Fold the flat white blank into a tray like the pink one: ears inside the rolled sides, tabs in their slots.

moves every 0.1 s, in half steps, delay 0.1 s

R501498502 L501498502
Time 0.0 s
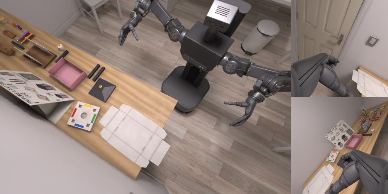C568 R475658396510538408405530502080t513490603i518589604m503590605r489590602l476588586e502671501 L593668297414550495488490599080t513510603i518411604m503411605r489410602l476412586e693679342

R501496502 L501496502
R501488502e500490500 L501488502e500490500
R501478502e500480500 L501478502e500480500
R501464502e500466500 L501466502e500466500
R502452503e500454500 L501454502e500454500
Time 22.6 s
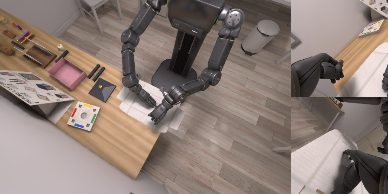C568 R497735344501600498583498445080t510469588i526612590m510624591r487613590l471599577e472688429 L507713306478597487564524573000t535440585i516469592m504468590r492469588l477430592e594699363

R518508562i504498502m505497502 L484546515512486493500e488484489
R518508562501496497500i494497503m493502498r500500501 L480552510511494491500e481486493
R517508560 L478558502511498491500e473486498
R514508553 L477554498509500492500
R511508543i491497502m494496503r501498500 L482546495508500495500
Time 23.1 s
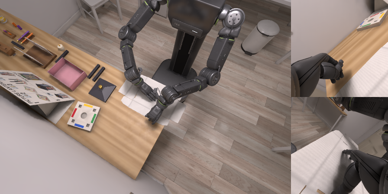C568 R500735355501600498585498447080t509469588i524612591m507626589r486613591l471599577e467691439 L503724308484599494561514578000t535440585i516469592m504468590r492469588l477430592e590697362

R508508528i489496502m496496503r501501498 L489530498
Ri488494503r502501497
Ri493494504m499497503r501500499
R502508506i501494504m500496504r500499501
Ri509495505m502495505r499499502
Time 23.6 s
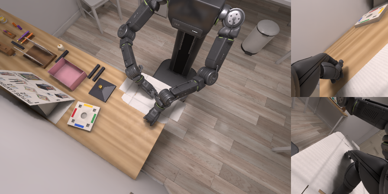C568 R501735358502600498585498448080t508469588i513610592m502623591r488613589l471599577e466691441 L501728307486599496561512578000t535440585i516469592m504468590r492469588l477430592e588696363

R500508504500500500500
hold
R502510506
hold
R503502508
R502490506
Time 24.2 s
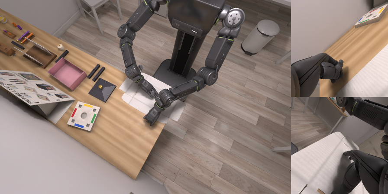C568 R501735358502600498585497448080t510469588i518609593m504622593r487612591l471599577e466691442 L501728307486599496561512578000t535440585i516469592m504468590r492469588l477430592e588696363

R525480510498500494500
R567472512491500486500i503505496m498501498
R591476525489500483500i501507494 L499502498501502497500
R586488543i499504497m499503497 L493510493502504496500
R558504546i499500500 L492518491502504496500
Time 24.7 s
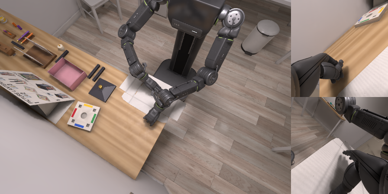C568 R513731362509599494585489448080t513469588i522611591m503622592r487612591l471599577e467694445 L501728307487599497562511578000t535440585i516469592m504468590r492469588l477430592e587695362

R531514535 L494520494504504495500
R513520520 L499516498
R505518508 L501512502
L503508505
R501506502 L506506510
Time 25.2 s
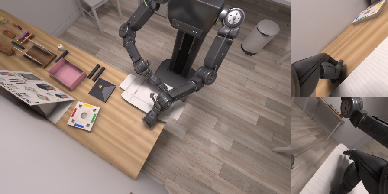C568 R516734366510599494585488448080t513469588i521611591m503622592r487612591l471599577e467696449 L500732306489599499564508577000t535440585i516469592m504468590r492469588l477430592e585694362

R501502502 L511502517
L518500524
L521498529
L522498531
R502494499 L517498527
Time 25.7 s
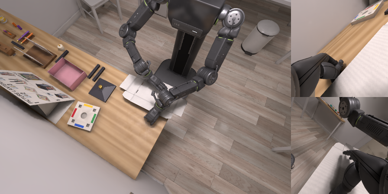C568 R516735366510599494585488448080t513469588i521611591m503622592r487612591l471599577e467696449 L503732310489599499564508577000t535440585i516469592m504468590r492469588l477430592e590698364

R499484498
R482478490502500503500
R453478478509500514500
R427486463511500517500
R417494451509500514500
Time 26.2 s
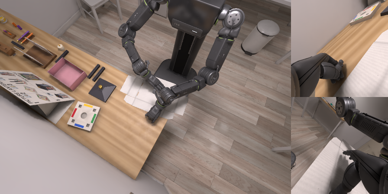C568 R510732363505600497585494448080t513469588i521611591m503622592r487612591l471599577e466693445 L504732312489599499564508577000t535440585i516469592m504468590r492469588l477430592e591699364

R427506456
R453516471
R475524487
R492526495
R500520500
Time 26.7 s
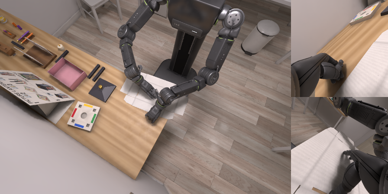C568 R500735357502600499585498448080t513469588i521611591m503622591r487612591l471599577e467691440 L504732312489599499564508577000t535440585i516469592m504468590r492469588l477430592e591699364

R501512502i499499500
Ri499500500m501499502
Ri499499500
Ri499497502m502497503
Ri498496503m502495504r500499501
Ri498495504m502494504
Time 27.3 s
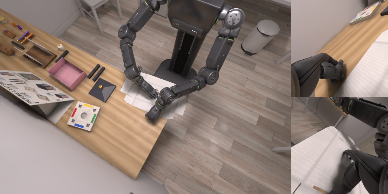C568 R500735357502600498585498448080t514468588i520611591m504622592r487612591l471599577e467691440 L504732313489599499564508577000t535440585i516469592m504468590r492469588l477430592e591699364

Ri498494504r500499502
L502500499
L501500497
hold
hold
hold
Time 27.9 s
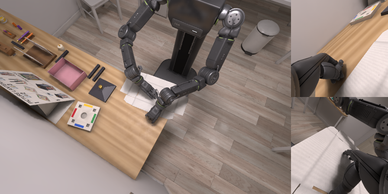C568 R500735357502600498585497448080t514468588i520610592m504622592r487612592l471599577e467692440 L504732312489599499564508577000t535440585i516469592m504468590r492469588l477430592e591699364

L534494516500484500500
L562486532500470500500
L566476537498470501500
L546468535497480502500
L526468533497492502500
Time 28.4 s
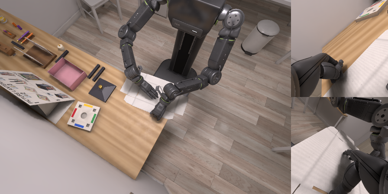C568 R500735357502600498585497448080t514468588i520610592m504622592r487612592l471599577e467692440 L513729317488599496552509585000t535440585i516469592m504468590r492469588l477430592e598704368

L518470536495498503500
Ri501501500m499501500r500502497 L518478540
Ri501498502r499506493 L519484542495500503500
Ri501497503m498500500r499506493 L521492544495500503500
Ri501497502m499499501r500501498 L519500542
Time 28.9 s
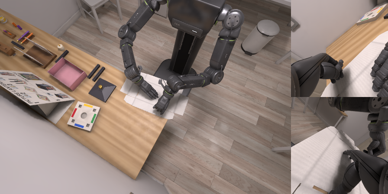C568 R500735357502600499585498448080t514468588i521611591m503623591r486617586l471599577e467691440 L517725325486599493551514585000t535440585i516469592m504468590r492469588l477430592e604707371

Rm499497502r500496503 L518508540495500503500
Ri501497503m500496503r500496505 L515512535
L512514530495498503500
L509514522
L506510513497500502500e513504506
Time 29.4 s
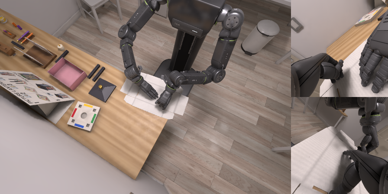C568 R500735357502600499585498448080t514468588i521611592m503622592r486614590l471599577e467691440 L520727332484598489550517585000t535440585i516469592m504468590r492469588l477430592e608711375

L502504503e508498497
L495492489
L489482476
L482478460498500501500
L477482448497500502500
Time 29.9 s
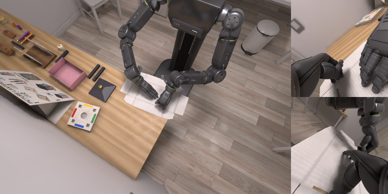C568 R500735357502600498585498448080t514468588i521611592m503622592r486614590l471599577e467691440 L519725329484598488550518584000t535440585i516469592m504468590r492469588l477430592e607709373

L475492442493498504500
L475500442492498505500
L479492452492498505500
L485474465492502505500
L494454483492512505500
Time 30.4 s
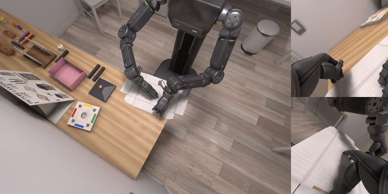C568 R500735357502600498585498448080t514468588i521611592m503622592r486614590l471599577e467691440 L514723318481597484549524584000t535440585i516469592m504468590r492469588l477430592e603706370

L501444494490520506500
L504456502492518505500
hold
hold
L500498500500502500500
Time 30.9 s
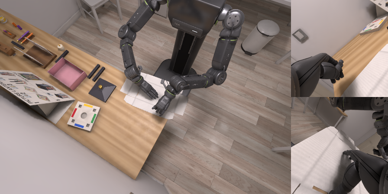C568 R500735357502600498585498448080t514468588i521611592m503622592r486614590l471599577e467691440 L514716318476595481556529577000t535440585i516469592m504468590r492469588l477430592e605705367

hold
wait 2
R508510495500502500500 L489502493502502499500
R516510488500504500500 L477504486505502497500
R522508482500508500500 L466508479507504496500
R522508482500508500500 L463512476508504495500
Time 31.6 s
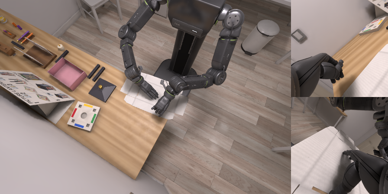C568 R501735356502600498584497446080t514468588i522610592m504622592r486613591l471599577e468692439 L511716316477596483557527577000t535440585i516469592m504468590r492469588l477430592e602703366

R518508487500510500500 L465516475510504494500
R511508495500510500500 L469518477510504494500
R502508503501510502500 L474522478510502494500
R496508512501510502500 L478524481508502495500
R488510519500512500500 L485532484508502495500
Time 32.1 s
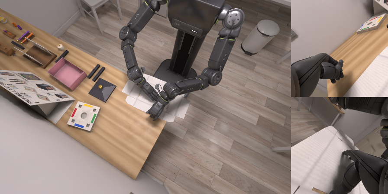C568 R503735354502600498581498441080t512469588i522610592m504622592r486613591l471599577e469692439 L505720311481598490560519577000t535440585i516469592m504468590r492469588l477430592e594699363

R484508527500512500500 L487536487507502493500
R479508530500510500500i497500499m499500500r500499500 L491534489507500493500
R480508529502508499500i496500499 L491528494506500494500
R487508520i495499500m499500501 L496518498
hold
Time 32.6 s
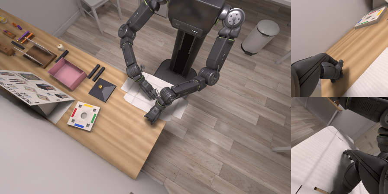C568 R500735358501600498577498436080t511469588i519611590m503623591r486613590l471599577e466692444 L502727309486599496562512578000t535440585i516469592m504468590r492469588l477430592e590697363

Ri499498502m500498503r501500501
Ri502494505m501496503
hold
hold
R499496506i504501499m501499500r500499500
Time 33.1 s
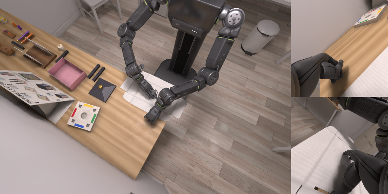C568 R499735358502600498577498436080t511469588i519610592m503622592r487613591l471599577e466692445 L502728309486599496562512578000t535440585i516469592m504468590r492469588l477430592e590697363

R509484506499498498500i505502499r499502497
R558476506492482491500i506502498
R611472508488464484500i501501500r500500499 L501500502
R618482525489466486500i498499501r500498501e518516491 L506508501502498499500
R588496539i497499501 L508516502503496498500
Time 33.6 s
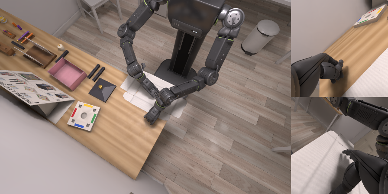C568 R510732359507600495583491445080t513469588i524612591m504622592r486613589l471599577e468694443 L502728309486599496562512578000t535440585i516469592m504468590r492469588l477430592e590697363

R546508539i498499501r500500501 L508520502505496497500
R520516528 L505518504
R509516514i499500500 L503514505503500498500
R505514504 L502510503
R503508501 L502506503
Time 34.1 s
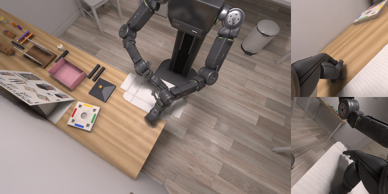C568 R518734365510599494586488450080t513469588i521611592m504622592r486613590l471599577e468696447 L503732309488599499561508579000t535440585i516469592m504468590r492469588l477430592e589697364

hold
hold
hold
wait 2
R503500501 L503498501
R502500499 L504498502
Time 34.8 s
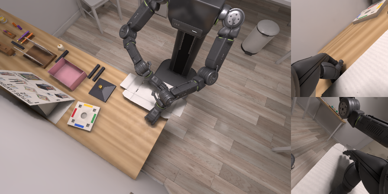C568 R518734365510599494586488450080t513469588i521611592m504622592r486613591l471599577e468696447 L503732309488599499561508579000t535440585i516469592m504468590r492469588l477430592e589697364

hold
R502500499
R503500501
hold
hold
L504498507
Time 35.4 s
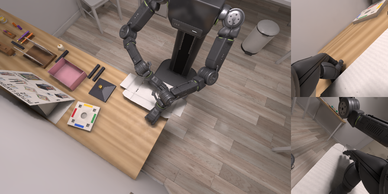C568 R518735364510599494586488450080t513469588i521611592m504622592r486613591l471599577e468696446 L504732309488599499561508579000t535440585i516469592m504468590r492469588l477430592e590698364

L507500512
L513500520
L517498527t498502502e523512502
L520500532
R501498502 L519498530t498501501
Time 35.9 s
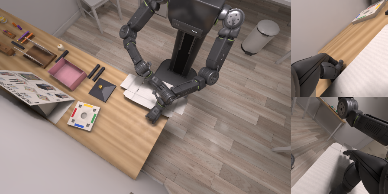C568 R518735364510599494586488450080t513469588i521611592m504622592r486613591l471599577e468696446 L505732312488599499561508579000t534440586i516469592m504468590r492469588l477430592e593700365

R500490500 L512498523t498499500
R493482497 Lt500499500
R464478495505500508500 L503500505
R434482492511500517500 Lt501500500
R417490481511500517500 Lt501500499
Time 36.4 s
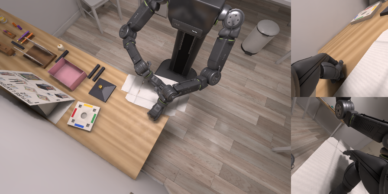C568 R515732364508600495586491450080t513469588i521611592m504622592r486613591l471599577e467694445 L507732316488599499561508579000t534440586i516469592m504468590r492469588l477430592e595701365

R422500474
R445512476
R470522486 Lt501500500
R487526494
R497524499
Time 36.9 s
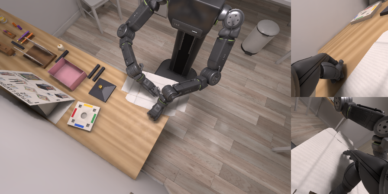C568 R502734359502600499587498450080t513469588i521611592m504622592r486613591l471599577e466691442 L507732316488599499561508579000t536440585i516469592m504468590r492469588l477430592e595701365

R501516502
Rm499500501
Ri500498501m498500501
Ri500497502m498499503r501499501
Ri500496503r501498501
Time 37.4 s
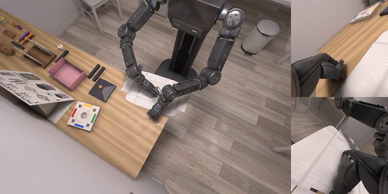C568 R502735359502600499587498450080t513468588i521611591m504623591r486613590l471599577e466692442 L507732316488599499561508579000t536440585i516469592m504468590r492469588l477430592e595701365

Ri500496503m498497503r501497501
Ri500495504m499500499
hold
L499500498
Ri500501500m501507492r499502500
Rr499500502
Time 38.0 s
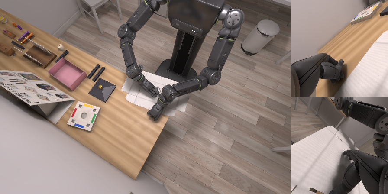C568 R502735359502600498587497450080t514468588i521610592m503623592r487611591l471599577e466692442 L507732316488599499561508579000t536440585i516469592m504468590r492469588l477430592e595701365

Rm502507492 Lt499500500
Ri500499501m500505493r499499501
Ri500497502m500500499
Ri499496503m499498503r498500499
R505510497 L501494497t499500500
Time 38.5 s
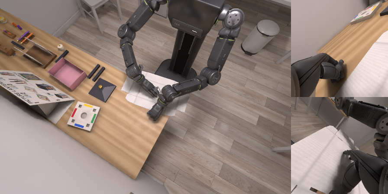C568 R502735359501600499587498450080t513468588i521611591m504628587r487613591l471599577e466692442 L507732316488599499561508579000t535440585i516469592m504468590r492469588l477430592e595701365

R511510488500504500500 L496484490
R517510478500508500500i500499501m500498502r501499500 L492476484
R519508474500512500500i500498501m500497502r503499501 L489470479e488470474
R514508477499514498500i499498502m500497502r504498502 L486470474e488464470
R505508485499516498500i498497503m500497503 L484470470497500502500e485464472
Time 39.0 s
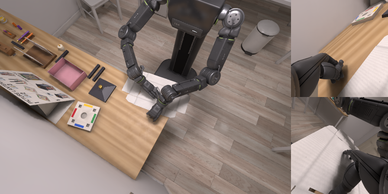C568 R504735356501600499584498446080t514468588i522611591m504625590r487613590l471599577e468692439 L505729313488599499561508579000t535440585i516469592m504468590r492469588l477430592e593697362

R492508495500516500500i496496503m500495503r501498502 L481474474495502503500
R482508505500518500500i495496503m500494504r499498502 L483480477
R472510513500516500500 L489488486498502504500
R470510516500514500500
R475510516500510500500i501500500m500500501r498500499 L496496498
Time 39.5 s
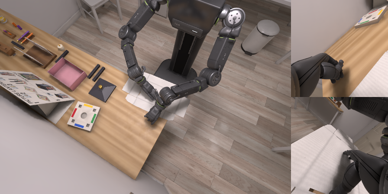C568 R502735355501600498578498438080t513469588i519611592m504622592r488612591l471599577e467692442 L503724308486599497561511578000t535440585i516469592m504468590r492469588l477430592e591693359

Ri503499500r497500499 L498498501498500501500
R491510508502504499500i504500499m500499502r496500498
Ri503498501r496500499
Ri502497502m499497503r499500500
Ri499496504m499495505r502500501
